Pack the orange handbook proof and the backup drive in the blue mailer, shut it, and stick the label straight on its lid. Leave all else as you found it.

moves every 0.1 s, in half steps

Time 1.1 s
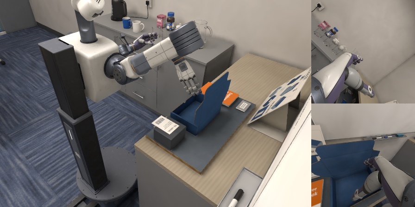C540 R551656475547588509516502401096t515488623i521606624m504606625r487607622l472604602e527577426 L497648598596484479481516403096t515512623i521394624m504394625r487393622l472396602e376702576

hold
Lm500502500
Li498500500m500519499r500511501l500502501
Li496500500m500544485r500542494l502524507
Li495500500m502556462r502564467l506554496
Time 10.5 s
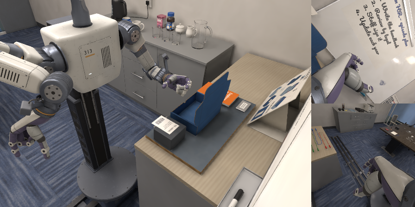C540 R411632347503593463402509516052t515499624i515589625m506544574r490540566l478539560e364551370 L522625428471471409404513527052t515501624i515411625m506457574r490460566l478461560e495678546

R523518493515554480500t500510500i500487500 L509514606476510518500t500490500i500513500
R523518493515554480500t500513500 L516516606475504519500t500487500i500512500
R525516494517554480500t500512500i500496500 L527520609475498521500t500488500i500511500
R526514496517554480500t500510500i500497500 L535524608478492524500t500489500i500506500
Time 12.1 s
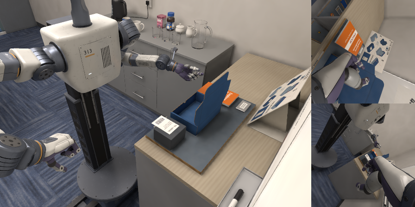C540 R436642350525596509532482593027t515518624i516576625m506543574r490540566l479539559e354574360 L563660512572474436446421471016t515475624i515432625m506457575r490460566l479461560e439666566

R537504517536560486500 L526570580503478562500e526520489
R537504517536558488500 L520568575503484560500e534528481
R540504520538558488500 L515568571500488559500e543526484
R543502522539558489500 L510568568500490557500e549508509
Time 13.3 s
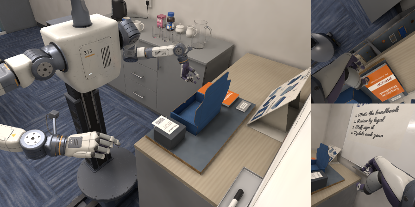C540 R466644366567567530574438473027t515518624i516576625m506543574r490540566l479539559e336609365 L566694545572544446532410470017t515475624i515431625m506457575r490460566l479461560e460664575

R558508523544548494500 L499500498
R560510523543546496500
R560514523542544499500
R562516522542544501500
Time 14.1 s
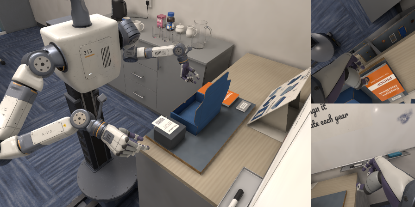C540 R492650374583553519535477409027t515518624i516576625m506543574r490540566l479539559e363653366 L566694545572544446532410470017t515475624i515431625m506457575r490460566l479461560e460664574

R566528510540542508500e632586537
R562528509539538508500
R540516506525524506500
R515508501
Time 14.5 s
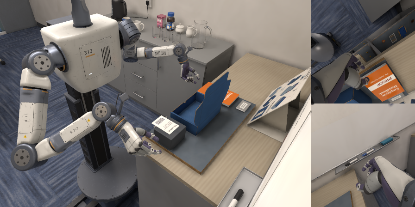C540 R503654375584553512515500401027t515518624i516576625m506543574r490540566l479539559e387667373 L567694545572544446532410470017t515475624i515431625m506457575r490460566l479461560e460664574

R499502498
hold
hold
L514514491
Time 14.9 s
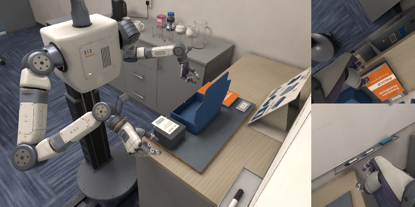C540 R502654375584553512515500401027t515518624i516576625m506543574r490540566l479539559e387667373 L566694545572544446532410470017t515475624i515431625m506457575r490460566l479461560e460664574

L526528483
L531532479e531508492
L531526479500498500500e532506494
L529518480
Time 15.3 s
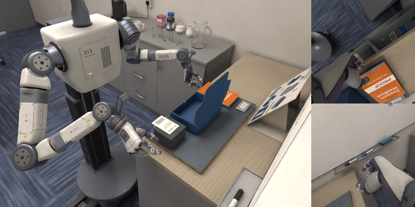C540 R502654375584553512515500401027t515518624i516576625m506543574r490540566l479539559e387667373 L572699541572544446532410470017t515475624i515431625m506457575r490460566l479461560e465666573

L527510479
L527502479
L527500479
L527500481
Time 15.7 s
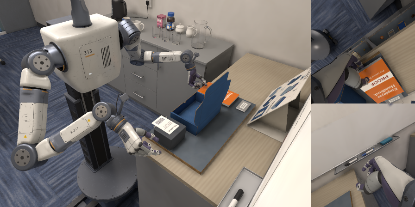C540 R502654375584553512515500401027t515518624i516576625m506543574r490540566l479539559e387667373 L578701536572543446532410470017t515475624i515430625m506457575r490460566l479461560e471667571

L524500482
L515500489
hold
hold
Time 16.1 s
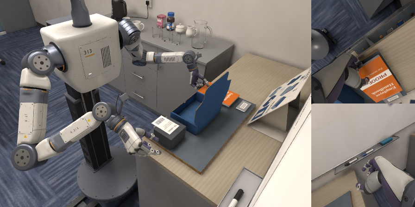C540 R502654375584553512515500401027t515518624i516576625m506543574r490540566l479539559e387667373 L581701535572544447532410470017t515475624i515431625m506457575r490460566l479461560e475668570

Lt500495500
hold
hold
Lt500496500
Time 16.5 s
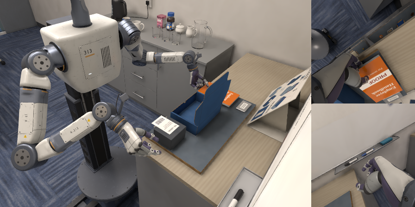C540 R502654375584553512515500401027t515518624i516576625m506543574r490540566l479539559e387667373 L581701535572544446532410470012t515471624i515431625m506457575r490460566l479461560e475668570

Lt500496500
hold
Lt500496500
Lt500496500
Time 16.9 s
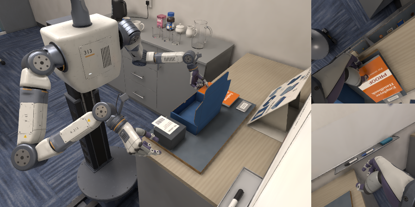C540 R502654375584553512515500401027t515518624i516576625m506543574r490540566l479539559e387667373 L581701535572544446532410470008t515466624i515431625m506457575r490460566l479461560e475668570

hold
Lt500496500i500499500
Lt500496500
hold
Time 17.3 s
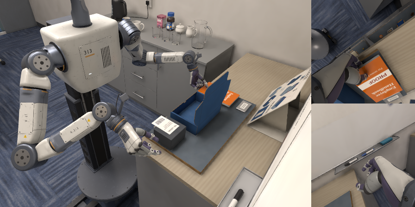C540 R502654375584553512515500401027t515518624i516576625m506543574r490540566l479539559e387667373 L581701534572544446532410470003t515462624i515431625m506457575r490460566l479461560e475668570

Lt500496500
Lt500496500
hold
Lt501493497i501508498m500500499r500500499l500500499
Lt502480490i503523493m500500497r500500497l500500497
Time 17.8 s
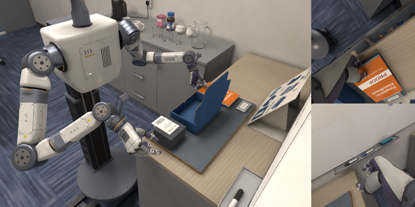C540 R502654375584553512515500401027t515518624i516576625m506543574r490540566l479539559e387667373 L581701534572544446532410470000t515458624i515431625m506457574r490460566l479461560e475668570

Lt505468481i506535485l501500497
Lt505467479i506536483m500500497r500500497
Lt505467480m500500497r500500497l501499497
Lt505468481m500500497
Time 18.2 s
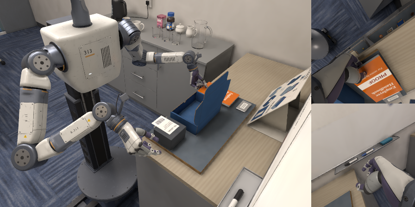C540 R502654375584553512515500401027t515518624i516576625m506543574r490540566l479539559e387667373 L581701534572543446532410471000t515455622i515434625m506457571r490460562l479461556e475668570

Lm500500497r500500497
Lm500500497r500499497l500500498
hold
L495486504494500494500m500500497r500499497l500499498
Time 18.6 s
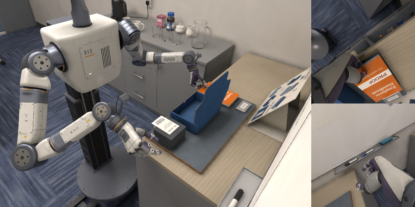C540 R502654375584553512515500401027t515518624i516576625m506543574r490540566l479539559e387667373 L581701535572543446532410471000t516455623i515434625m507456567r490459559l479460553e475668570

L487458511480500477500
L474434523473502469500i506535483m500500497r500499498l500499498
L461422536473506469500e421498503
L455418542476510472500t505467480i506532485m500499498r500499499l500499499e427488509
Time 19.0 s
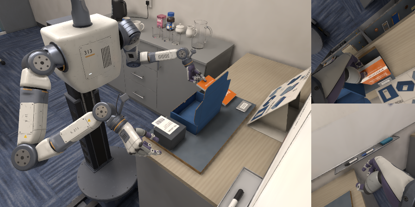C540 R502654375584553512515500401027t515518624i516576625m506543574r490540566l479539559e387667373 L576689538577521440515402485000t516457624i516437623m507456564r490458557l478459551e463669569

L452418545479512475500t505465478i505530486r500499499
L454426534481518481500
L459440517485528486500t504463477i505528488
L469458495491540492500
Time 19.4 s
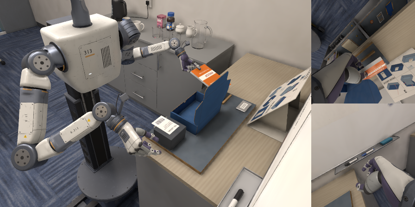C540 R502654375584553512515500401027t515518624i516576625m506543574r490540566l479539559e387667373 L567673545570503429501400497000t516458624i516438623m507455563r490457556l478458551e453666572

L476474478496552495500
L481482468497558499500
L486486463497558499500
L490486457499558498500
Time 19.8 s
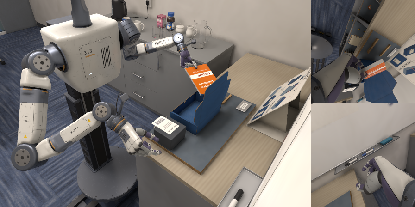C540 R502654375584553512515500401027t515518624i516576625m506543574r490540566l479539559e387667373 L561669539539501408499400498000t515458624i517438623m507455563r490457556l478458551e461661578

L496490449500558500500
L504492440500558500500t507463477
L514496432502558499500
L520496426502558499500t511463477
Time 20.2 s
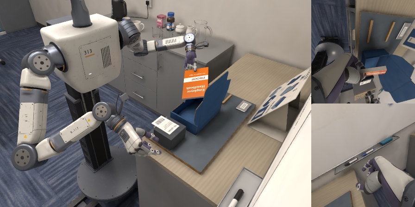C540 R502654375584553512515500401027t515518624i516576625m506543574r490540566l479539559e387667373 L560667528503502400498400498000t511457623i517438623m507455563r490457556l478458551e479656581

L525498420502558499500
L527500415504554499500
L530504406505550496500
L530506406507544496500
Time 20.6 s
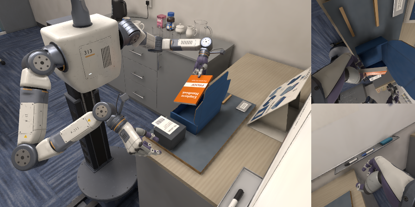C540 R502654375584553512515500401027t515518624i516576625m506543574r490540566l479539559e387667373 L564668509459505409496400496000t511457623i517438623m507455563r490457556l478458551e503648577

L530508410507538496500t513463477
L528508419507530496500
L519504448503518497500
hold
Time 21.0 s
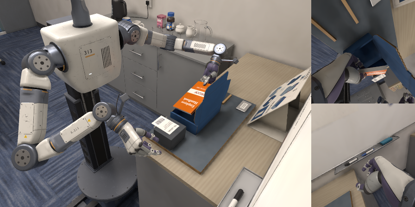C540 R502654375584553512514500401027t515518624i516576625m506543574r490540566l479539559e387667373 L569669494440511421491401493000t512458623i517438623m507455563r490457556l478458551e520641568

L499500498500500500500
hold
hold
L501500497502494508500t513463476
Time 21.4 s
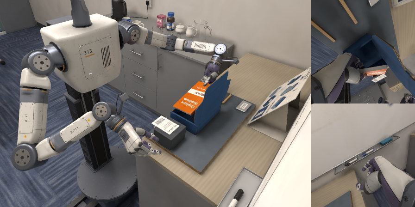C540 R502654375584553512515500401027t515518624i516576625m506543574r490540566l479539559e387667373 L569670494440512421491401492000t513458623i517438623m507455563r490457556l478458551e521641568

L503502497507488515500
L503502497510486518500
L501502496511486515500
L501500496511486515500
